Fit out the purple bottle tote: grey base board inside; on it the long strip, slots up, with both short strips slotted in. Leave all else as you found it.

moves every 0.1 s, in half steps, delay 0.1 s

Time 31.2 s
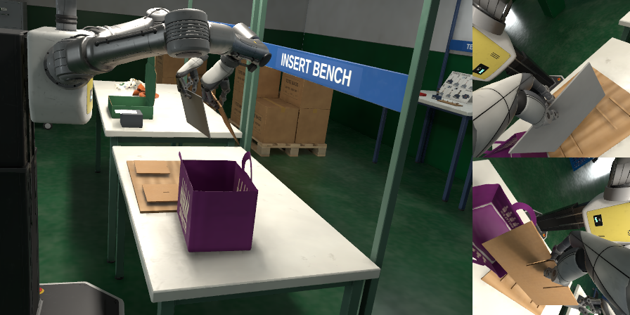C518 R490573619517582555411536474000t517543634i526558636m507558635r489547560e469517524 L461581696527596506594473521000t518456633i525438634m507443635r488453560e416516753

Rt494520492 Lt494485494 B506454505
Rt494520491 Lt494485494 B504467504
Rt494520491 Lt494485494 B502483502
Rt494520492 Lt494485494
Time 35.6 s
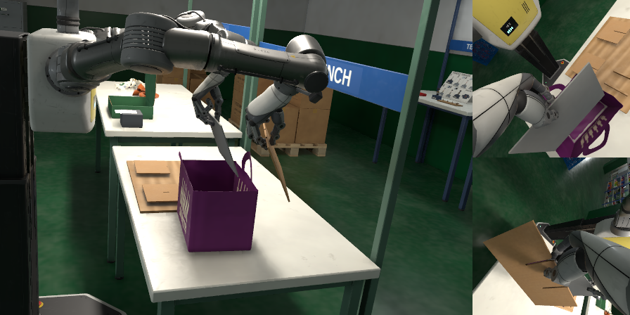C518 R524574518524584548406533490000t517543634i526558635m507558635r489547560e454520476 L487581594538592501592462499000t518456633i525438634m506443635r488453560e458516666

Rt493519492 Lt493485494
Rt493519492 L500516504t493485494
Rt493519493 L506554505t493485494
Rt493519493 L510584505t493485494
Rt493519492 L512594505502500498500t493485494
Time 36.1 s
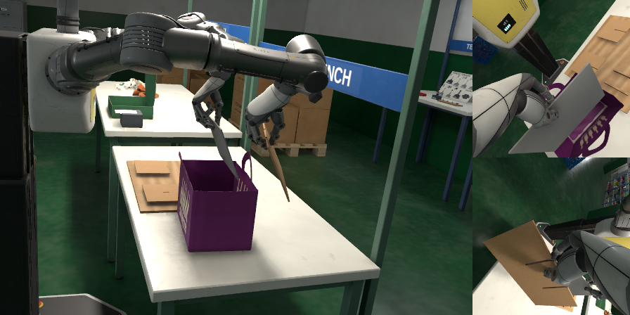C518 R523574518524584548406533490000t517543634i526558635m507558635r489547560e454520476 L488586594538592501592462499000t518456633i525438634m506443635r488453560e459519666

Rt493519492 L512596505t493485494
Rt493519492 L512594505t493485494
Rt493518492 L510592505t493485494
Rt493518492 L511590507500500498500t493485494
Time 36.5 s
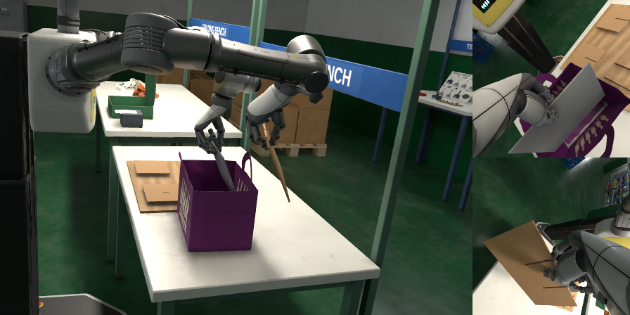C518 R524574518524584548406533490000t517543634i526558635m507558635r489547560e454520476 L492610595538592502592462499000t518456633i525438634m506443635r488453560e462534664

Rt493519492 L515584507t493485494
Rt493519493 L519576508t493485494
Rt493519493 L519568508t493485494
Rt493519493 L521564508t493485494
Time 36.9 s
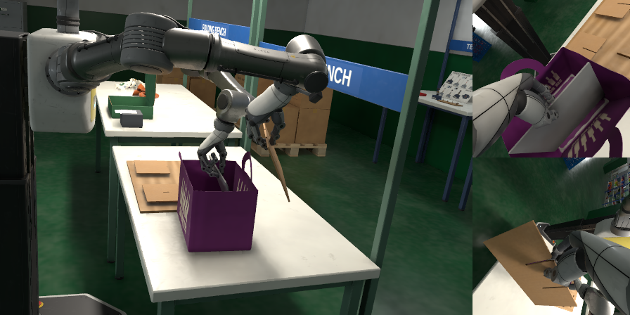C518 R524574518524584548406533490000t517542634i526558635m507557635r489547560e454520476 L495625596539592502592461499000t518456633i525438634m506443635r488453560e462543662

Rt493519492 L518554506t493485494
Rt493519492 L510540505t493485494
Rt493519492 L502522504t496492497i500502499m500504498
Rt493518492 L498506502t500499500i500501500m500501500
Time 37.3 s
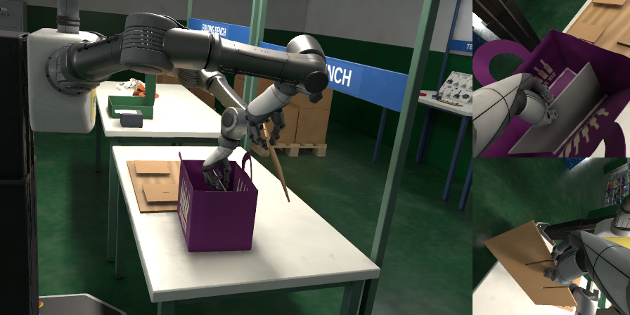C518 R524574518524584548406533490000t517543634i526558635m507558635r489547560e454520476 L499638597539592502592461499000t518456633i525438634m506443635r488453560e462552659

Rt493518492 L498500502t500501500i500499500m500499500
Rt493519492
Rt493519493 Li500499500m500499500
Rt493519493 Lt500500499i500499500m500499500
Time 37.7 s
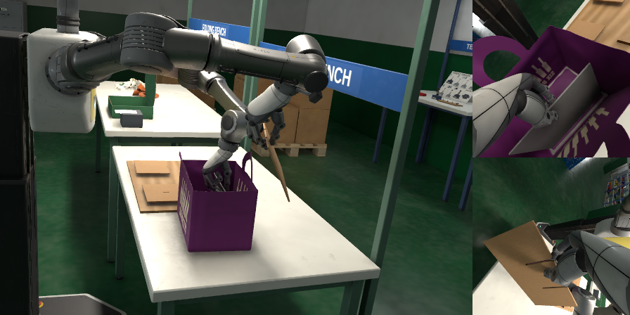C518 R524574518524584548406533490000t517543634i526558635m507557635r489547560e454520476 L499639597539592502592461499003t517458634i525437634m506441635r488453560e462553659

Rt493519493 Lt499504500i500495500m500495500
Rt493519492 Lt498512500i500490500m500487499r500502505
Rt493519492 Lt498514501i500487501m500486500r501503507
Rt493519492 Lt498514501i500487501m500487501r501503507
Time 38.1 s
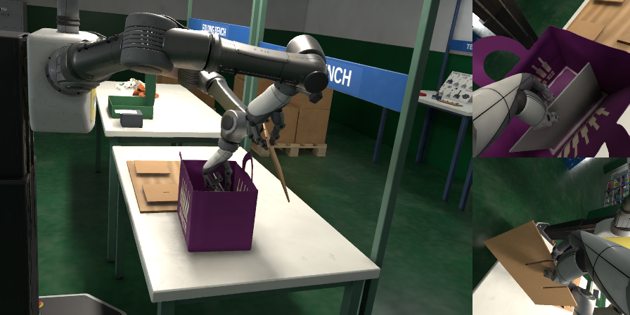C518 R524574518524584548406533490000t517543634i526558635m507558635r489547560e454520476 L499639597539592502592461499018t516465633i525429634m506432635r489455563e462553659

Rt493518492 Lt498512501i500488501m500489501r500501506
Rt493518492 Lt498511500i500489500m500489500
Rt493518492 Lt498511500i500489500m500489500
Rt493519493 Lt498511500i500489500m500489500r500500501
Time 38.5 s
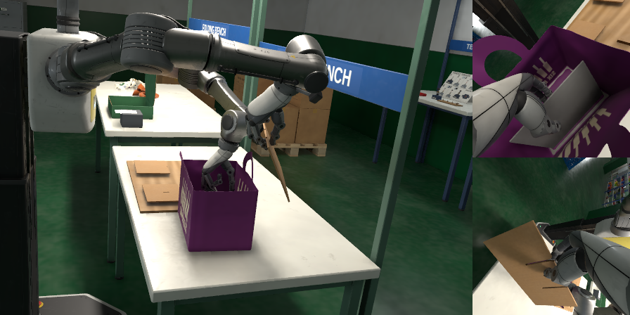C518 R524574518524584548406533490000t517542634i526558635m507557635r489547560e454520476 L499639597539592502592461499046t514479634i525415636m506419636r489456570e462553659

Rt493519493i499494498 Lt498511500i500489500m500490500
Rt493519493 Lt498511500i500489500m500490500
Rt493519492 Lt498511500i500490500m500490500
Rt493518493 Lt499509500i500492500m500491500
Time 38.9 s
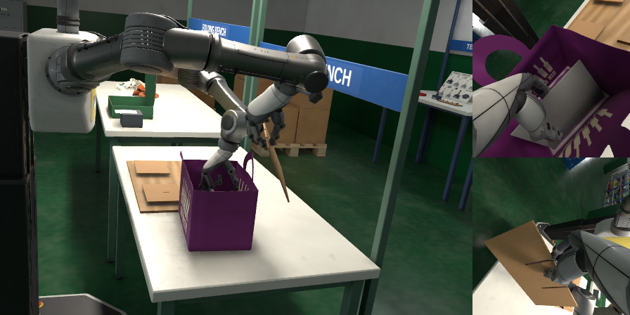C518 R524574518524584548406533490000t517543634i526558635m507558635r489547560e454520476 L499639597539592502592461499074t511493634i525400636m506405636r489456571e462553659

Rt493518493
Rt493518493
Rt493518493 L494502503496498502500
Rt493518493 L489510507485492505500
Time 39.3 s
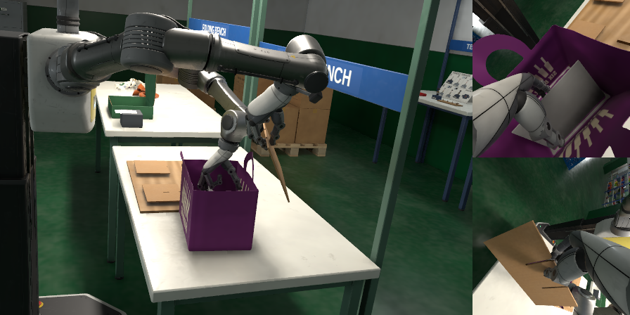C518 R524574518524584548406533490000t517543634i526558635m507558635r489547560e454520476 L499639597539592502592461499092t510502634i526391635m507396636r489456571e462553659

Rt493518493 L485518511479488506500
Rt493518493 L485522513477488508500
Rt493518493 L485524511475488508500
Rt493518493 L483524508475488508500
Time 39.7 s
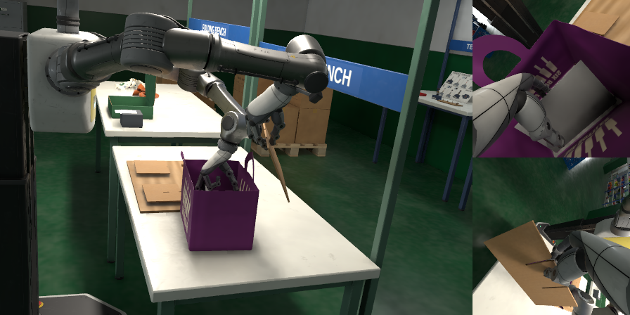C518 R524574519524584548406533490000t517543634i526558635m507558635r489547560e454520476 L497643599535593493593465510092t510502634i526391635m507396636r489456571e461558667

Rt493518493 L483526510475488508500
Rt493518493 L483526510475488508500
Rt493518493 L475522508477488508500i500501500m500501500
Rt493518493 L458512500479490508500i500502500
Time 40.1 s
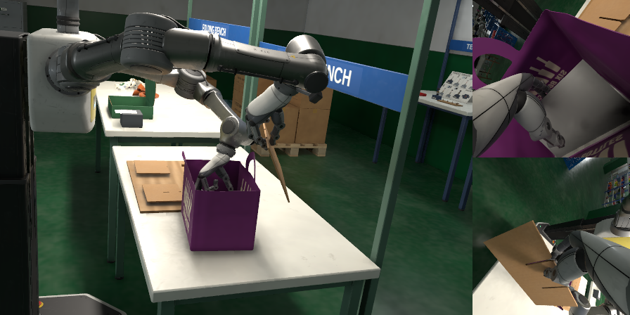C518 R524574518524584548406533490000t517543634i526558635m507558635r489547560e454520476 L494648600531593480593474524092t510502634i526392636m507396636r489456571e458567678

Rt493518493 L454500498485494505500i500503500
Rt493518493 L472498499492498503500
Rt493518493 L490498499i500502500
Rt493518493 Li500502500
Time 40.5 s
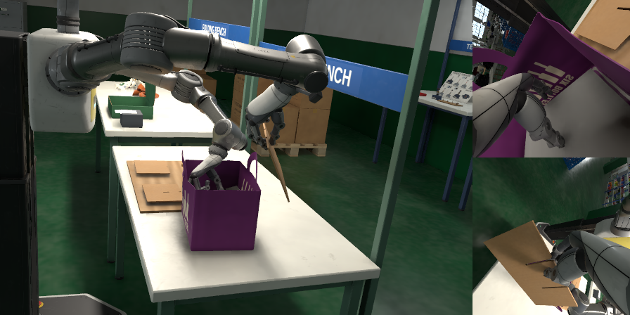C518 R523574519524584548406533490000t517543634i526558635m507558635r489547560e454520476 L487650599529591471593480531090t510502634i525395636m507397636r489456571e455571686

Rt493518493 Li500501500
Rt493518493
Rt493518493
Rt493518493
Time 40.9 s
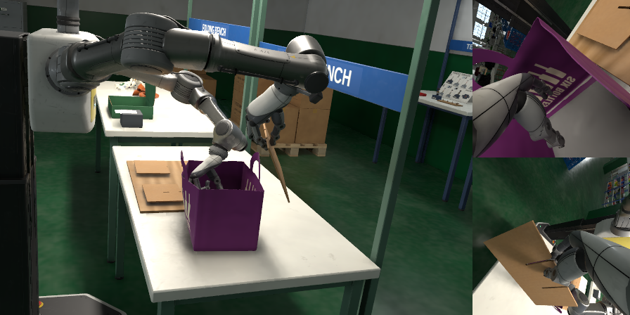C518 R524574518524584548406533490000t517543634i526558635m507558635r489547560e454520476 L487650599528591471593481531089t510502634i525396636m507397636r489456571e455572686

Rt493518493 L498498500
Rt493518493
Rt493518493
Rt493518493
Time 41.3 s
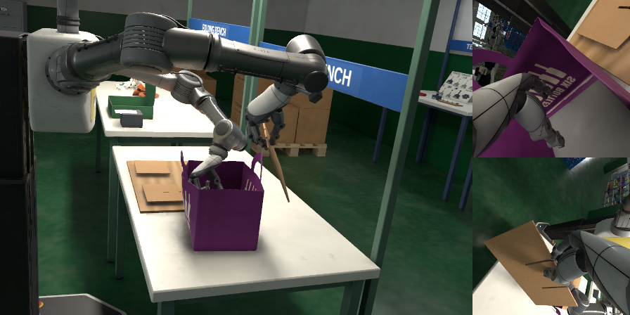C518 R524574518524584548406533490000t517543634i526558635m507558635r489547560e454520476 L487650599528591471593481531089t510502634i525396636m507397636r489456571e455572686

Rt493518493
Rt493518493
Rt493518493
Rt493518493
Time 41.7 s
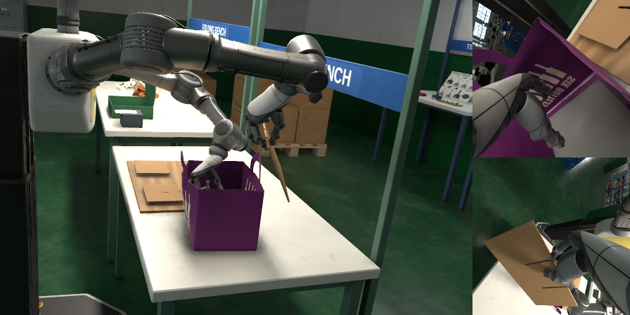C518 R524574518524584548406533490000t517543634i526558635m507558635r489547560e454520476 L487650599528591471593481531089t510502634i525396636m507397636r489456571e455572686

Rt493518493
Rt493518493 Lt500502500
Rt493518493 L500474502t500499500i500503500m500503500
Rt493518493 L506434505t501495500i500506500m500507500
Rt493518493 L507406509t502491500i500509500m500510500
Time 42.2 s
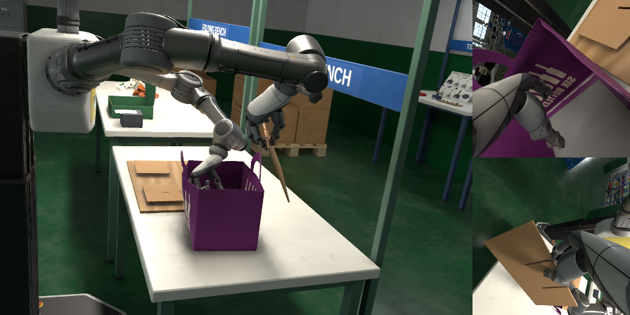C518 R524574518524584548406533490000t517543634i526558635m507558635r489547560e454520476 L487646599528591471593481531087t510502634i525398636m506398636r489456571e456568687

Rt493518493 L503396512t501491500i500510500m500511500e508432517
Rt493518493 L498394516t501491500i500511500m500511500
Rt493518493 L494394518502500500500t501491500i500511500m500510500
Rt493518493 L494404526504498500500t501492500i500511500m500510500
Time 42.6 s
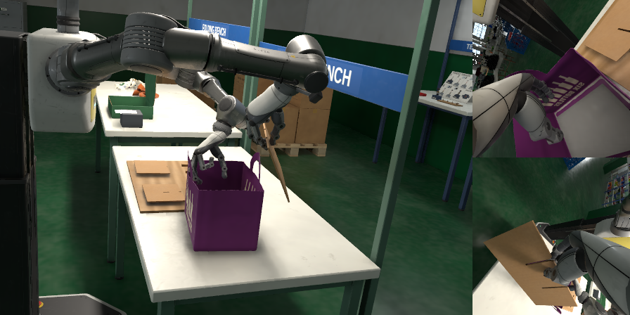C518 R524574518524584548406533490000t517543634i526558635m507558635r489547560e454520476 L489627601529591471593480531065t512492634i525410636m506411636r489456571e457557691

Rt493518493 L494418538506498501500t501491500i500510500m500506500
Rt493518493 L493440554512498499500t502491500i500505500m500506500
Rt493518493 L494460568516496500500t500500499m500502500
Rt493518493 L494482582522496498500t500495499i500505499m500506499r500500499
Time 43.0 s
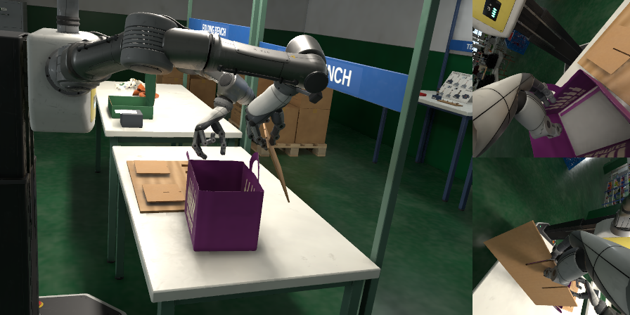C518 R524574518524584548406533490000t517543634i526558635m507558635r489547560e454520476 L488610609530592476592478531043t513481634i525422636m506420636r489456571e455544697

Rt493518493 L493498594526496498500t500499500i500501500m500502500r500500501
Rt493518493 L489508595528494499500t501496500
Rt493518493 L479518590526494498500t500498500i501500500m501500500r500500501
R485496527500496502500t493518493 L471524578522494498500t501491499i500505499m500504499r500500498
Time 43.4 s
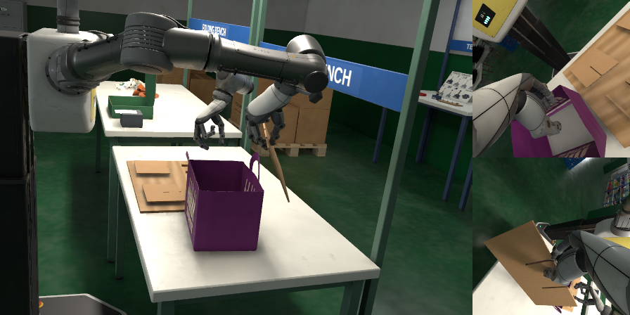C518 R524574519524584548406533490000t517543634i526558635m507558635r489547560e454520476 L486610630532595496591471530037t514478634i525424636m506424636r489456572e450535707

R471494568499490506500t493518493 L460528566520496500500t500498500i500499500m500499500r501500500
R461490597499486510500t493518493 L445534553516498500500i500498500
R458490604499484510500t493518493 L432542540510498499500r500500501
R458492602499484510500t493518493 L421546525506498499500
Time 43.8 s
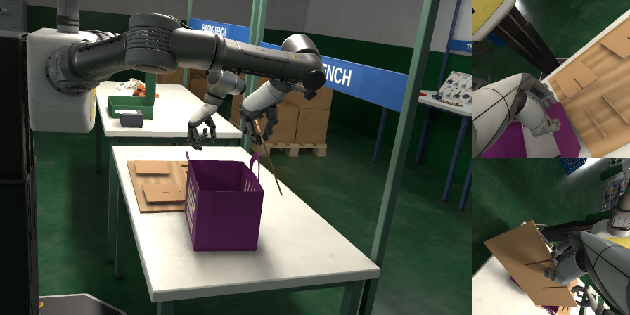C518 R519573530518585549406529484000t517543634i526558635m507558635r489547560e457520478 L479615642533594508590466528033t515474634i526424635m507424635r490456571e447534712

R458492603499484510500t493518493 L412548514
R458496603499486512500t493518493e544496546 L405552505502500500500
R460502601499488512500t493518493 L403552505
R464510601499488512500t493518493 L401552503500500500500e495522512
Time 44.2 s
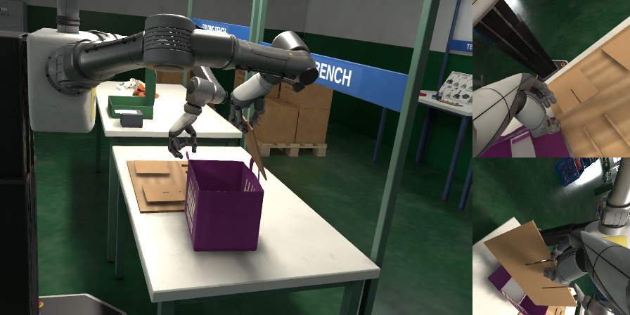C518 R510573551507587549406522474000t517543634i526558635m507558635r489547560e464519485 L461626646534593511589464528035t514475634i526423635m507423635r489456571e444537717

R466520599499492512500t493518493 L401552505e498526504
R469530597499494512500t493518493 L403552503500500500500
R473538596499498512500t493518493 L403552503
R475546596499500512500t493518493 L403554503500500500500
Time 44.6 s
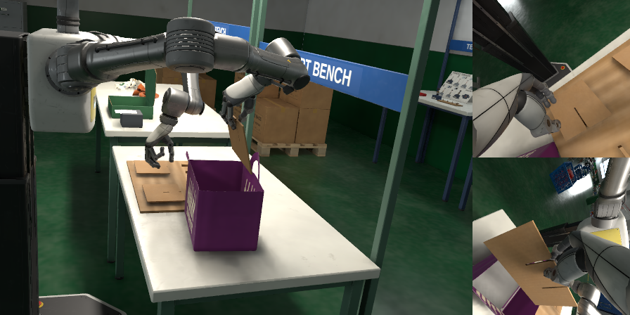C518 R503577572496588547406513467000t517543634i526558635m507558635r489547560e474521496 L441637646535593512588463528035t514475634i526423635m507423635r489456571e443542718

R475548596499500514500t493518493 L403552505
R481536573499500510500t493518493 L425538503
R491516533t493518493 L464516501
R495502506t493518493 L490502499
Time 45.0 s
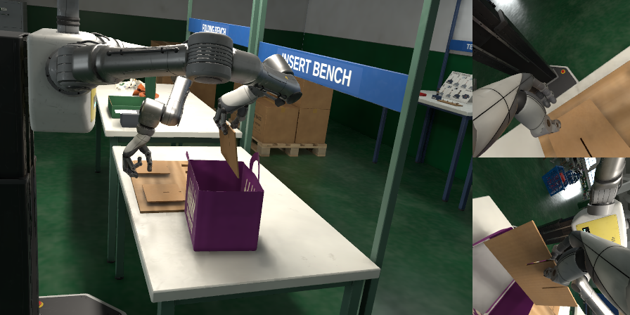C518 R498587592487588545406504467000t517543634i526558635m507558635r489547560e483527510 L422648647536593511588462528035t514475634i526423635m507423635r489456571e444553717

Rt493518493 L496498498500500500500
R498498498t493518493 L498498500
Rt493518493
Rt493518493
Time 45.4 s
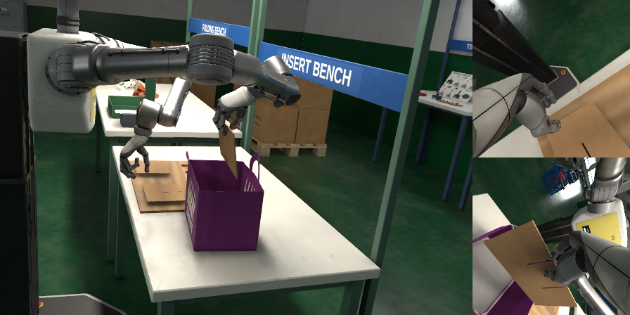C518 R498587591488588546406504467000t517543634i526558635m507558635r489547560e483527510 L422648647536593511588462528035t514475634i526423635m507423635r489456571e444553717

Rt493518493
R498498500t493518493 L498500500
R498498498t493518493
Rt493518493 L498500500
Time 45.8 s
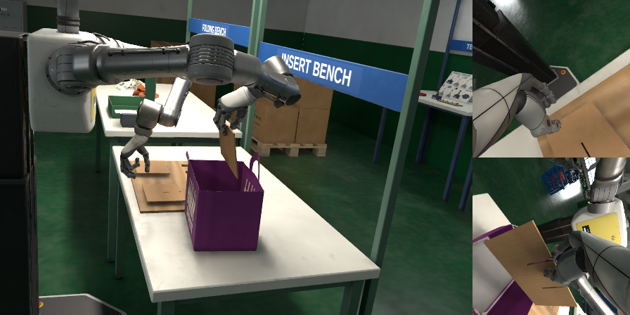C518 R498587591488588546406504467000t517543634i526558635m507558635r489547560e483528510 L422648647536593511588462528035t514475634i526423635m507423635r489456571e444553717

Rt493518493
Rt493518493
R498508502t493518493e503502506 L500506502
R498544502500500504500t493518493e509522513 L508530505e498514496
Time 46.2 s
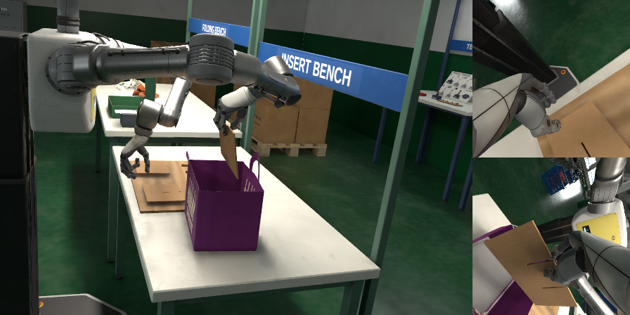C518 R498587591488588546406504467000t517543634i526558635m507558635r489547560e483528510 L422648647536593511588462528035t514475634i526423635m507423635r489456571e444553717

R498582502499500508500t493518493e514542517 L515554507500500498500
R498600500499502510500t493518493e516556520 L521564508
R498602500497502508500t493518493e514564517 L521562508500500498500
R496600500497502508500t493518493e514564521 L523550510501500494500
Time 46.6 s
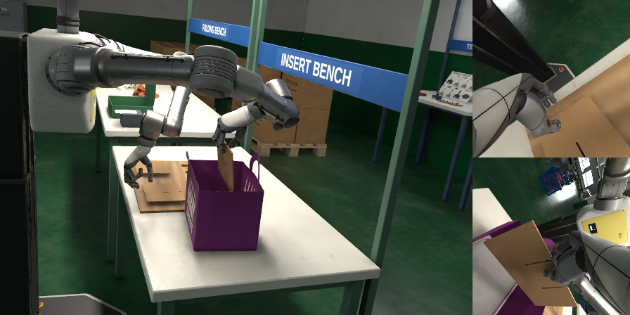C518 R498604591483587546405498468000t517543634i526558635m507558635r489547560e485534512 L426659648536592512588462528035t514475634i526423635m507423635r489456571e444558716

R496598502499502508500t493518493 L527534511503500492500
R498596500499502506500t493518493 L531518513503500490500
R500592500497500506500t493518493 L535508513503500488500
R502580498497500508500t493518493 L541500514503500488500
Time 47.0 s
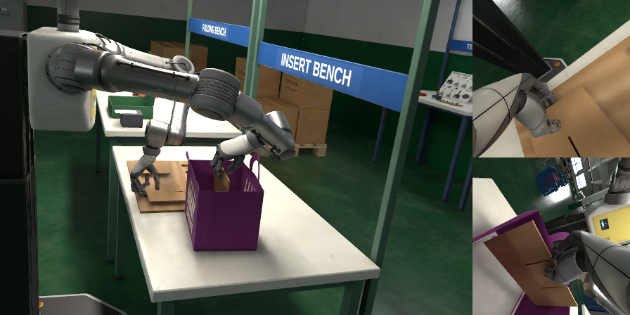C518 R498627591477587545406491468000t517543634i526558635m507558635r489547560e488551518 L434666651542590514585455527035t514475634i526423635m507423635r489456571e443562716

R504570498497500508500t493518493 L541498514503500488500
R504560496t493518493 L537496512503500488500
R504548498500500502500t493518493 L533496511503500488500
R500532498500502502500t493518493 L525496508
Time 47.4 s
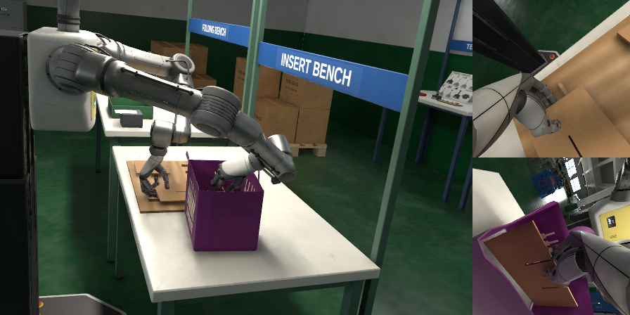C518 R499640591473586544406487468000t517543634i526558635m507558635r489547560e488559522 L441666653548586516582449526035t514475634i526423635m507423635r489456571e443560716

R500518500t493518493 L516498505
Rt493518493 L506498503
R498500502t493518493
Rt493518493 L496498500
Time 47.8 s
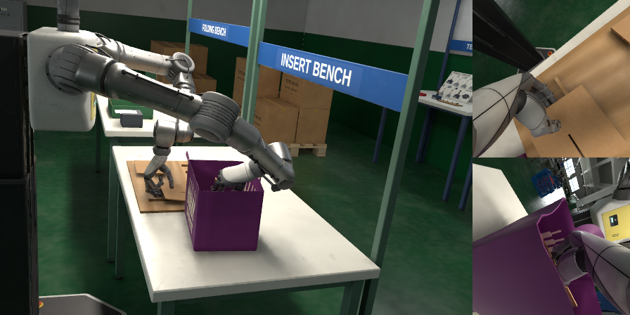C518 R500643590473586544406486469000t517543634i526558635m507558635r489547560e488563524 L445666655550585516581447526035t514475634i526423635m507423635r489456571e443559717

Rt493518493 L492500497
Rt493518493
Rt493518493
Rt493518493
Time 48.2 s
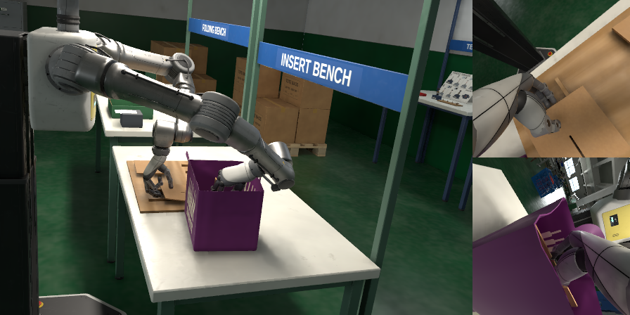C518 R500643591473586544406486469000t517543634i526558635m507558635r489547560e488563524 L444666654550585516581447526035t514475634i526423635m507423635r489456571e443559717

Rt493518493
Rt493518493
Rt493518493
R496498500t493518493 L498498500
Rt493518493
Rt493518492m499493496
Rt493518492
Rt493518493
Rt493518493 Lm500501500
Rt493518493i498493498 L500498500503500494500t501496500i500503500m500504500
Rt493518493 L502498502505500486500t500497500i500501500m500502500e511496487
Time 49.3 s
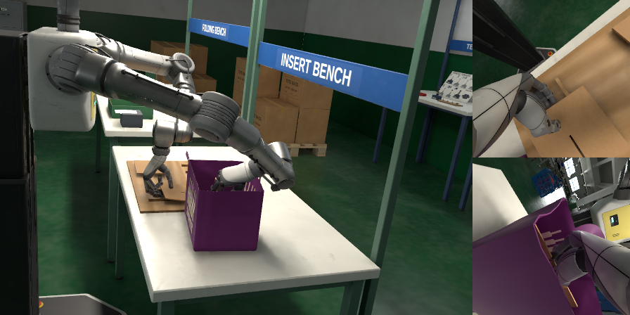C518 R500644590473586544406486469000t517542634i526558635m506557635r489547560e488563524 L444666654550585516581447526035t514475634i526423635m507424635r489456571e443559717

Rt493518493e503500506 L506500503506500482500t501491498i499504499m500504498r500500498
Rt493518493 L508500503506500482500t500499500i500502500m500501500r500501500
Rt493518493i499493497 L506498503503498486500t500497500m500502500r500500499
Rt493518493m500493497 Lt500492498i500504499m500505499r500499498
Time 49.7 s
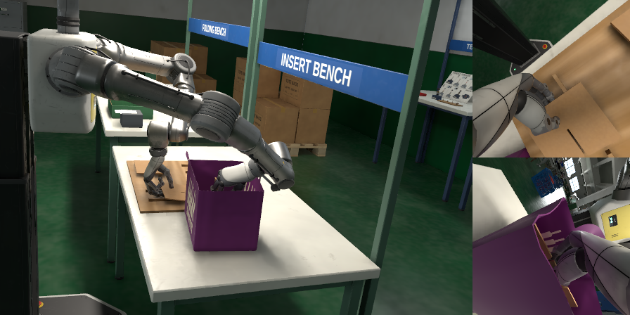C518 R500644590473586544406486469000t517542634i526558636m506557635r489547560e488562524 L446665655560578519574437524026t515469633i526427635m507427635r489457571e445559714

Rt493518493 Lt500502500i500499500m501500500r500500501
Rt493518493 Lt499504501m500499501
Rt493518493i498494498 Lt499502502i500501501m500501501
Rt493518493 Lm500504500
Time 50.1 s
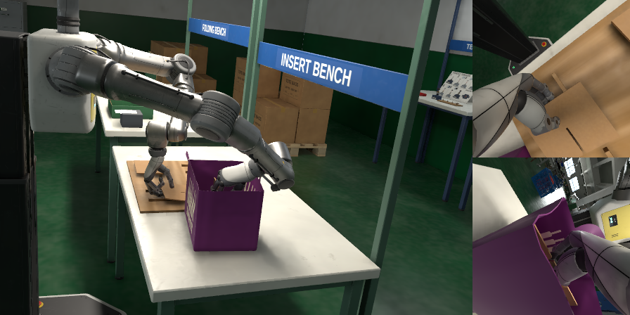C518 R500644590473586544406486469000t517542634i527558635m507558635r489547560e488562524 L446665655561577520573436524026t515470634i526427635m507428635r489457571e445560714

Rt493518493 Lt501495500i500504500m500505500
Rt493518493 Lt501495500i500505500m500505500
Rt493518493 Lt501495500m500505500
Rt493518493 Lt501496500i500504500m500505500
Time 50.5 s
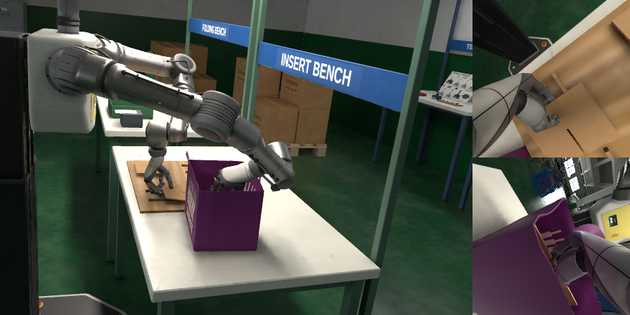C518 R500644590473586544406486469000t517542634i526558636m507558635r489547560e488562524 L446665655561577520573436524015t516465634i526432635m507434635r489457572e445560714

Rt493518493i498493497 Lt501496500i500505500m500505500
Rt493518493 Lt501496500i500505500m500505500
Rt493518493 Lt501496500i500505500m500506500
Rt493518493 Lt500501500i500505500m500500499
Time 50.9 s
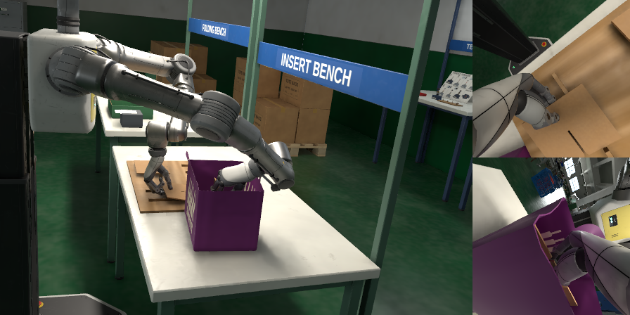C518 R500644590473586544406486469000t517542634i526558635m507558635r489547560e488562524 L446665655561577520573436524006t517461635i526438636m507440636r489457572e445560714

Rt493518493 Lt501494498i499502499m499503498r500500499
Rt493518493 Lt502485495i499505498m499506497r500500497
Rt493518493 Lt503477492i498507497m499509496
Rt493518493 Lt502479492i498508497r500500497
Rt493518493 L494488499t502480492m499510495r500500497
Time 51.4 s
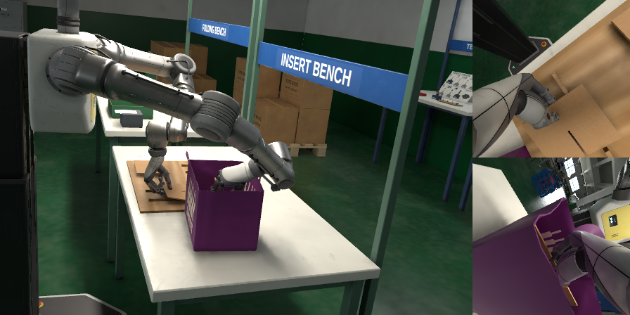C518 R500644590473586544406486469000t517542634i526558635m507557635r489547560e488562524 L447665655561577520573436524003t517460634i526439635m507441635r489457569e445560714

Rt493518493 L490468497t502481493i499509497r500500497
Rt493518493 L490442495498494502500t501481493m500510495r500500497e499460508
Rt493518493 L489422493493488505500t501481493r500499497e495442516
Rt493518493 L489406489489480507500t501481493r500499497e486436525
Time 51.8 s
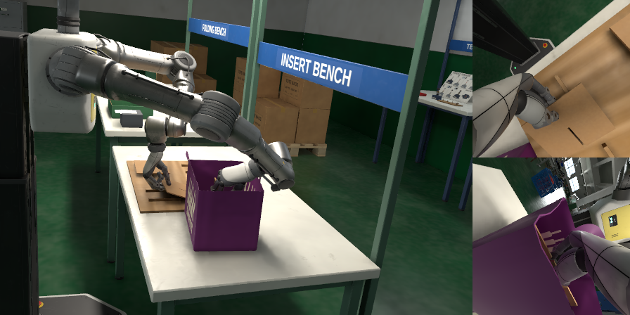C518 R500644590473586544406486469000t517542634i526558635m507557635r489547560e488562524 L445659654561577520573436525000t517458634i525441635m506442635r489457566e445556715

Rt493518493 L491394485485474509500t501481493r500499497e477432534
Rt493518493 L500388482483472510500t501481492m499507497e470430537
Rt493518493 L510388481481470510500t501481492r500499498e467430535
Rt493518493 L520392478481468510500t501481492
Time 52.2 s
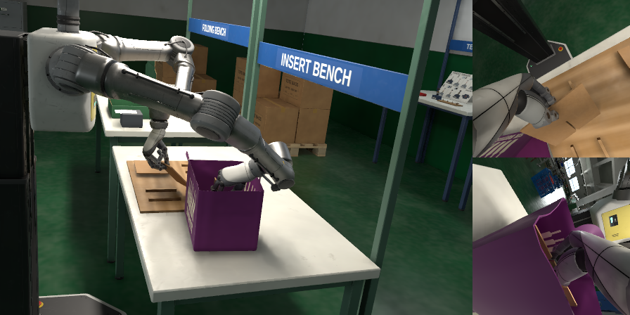C518 R500643590473586544406486469000t517542634i526558635m507557635r489547560e488562524 L444638651552582522571444543000t517458634i526442635m507443634r489456562e441541721

R498498500t493518493 L532390477481466510500t501481492r500498499
Rt493518493 L538392478481468510500t501481492
Rt493518493 L540392478481468510500t501481492
Rt493518493 L540392476481468510500t500481493
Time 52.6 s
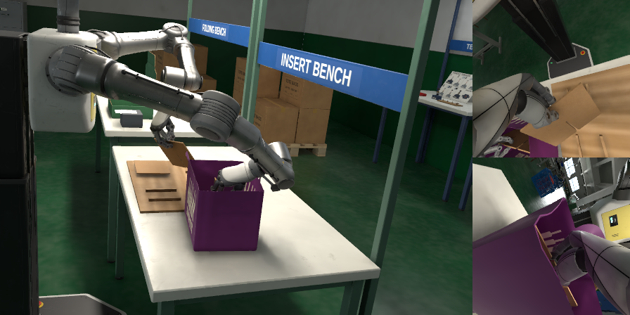C518 R500644590473586544406486469000t517542634i526558635m507557635r489547560e488562524 L449615646540589521562456565000t517458634i526442635m507443634r489454560e434529727

Rt493518493 L542392476481466510500t500481493e481466506
Rt493518493 L545398472481466510500t500481493e488470503
Rt493518493 L547406470481466510500t500481492e494476497
Rt493518493 L550418465479468510500t500481492e503486492
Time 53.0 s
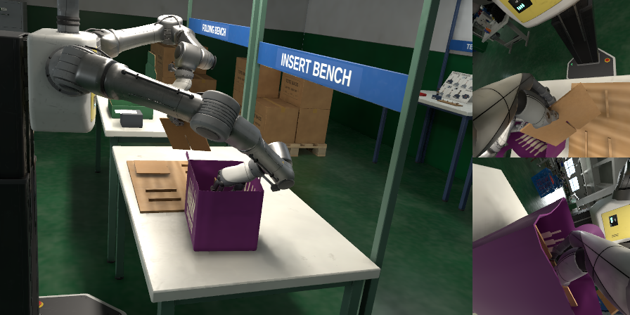C518 R499644590473586544406486469000t517542634i526558635m507557635r489547560e488562524 L458594641528594517547471583000t517458634i526442635m507443634r489453560e430522729

Rt493518493 L552428459479468510500t500481492
Rt493518493 L557442453481466510500t500481492
Rt493518493 L561454448481466510500t500481492m500506498
Rt493518493 L564466442479466510500t500481492
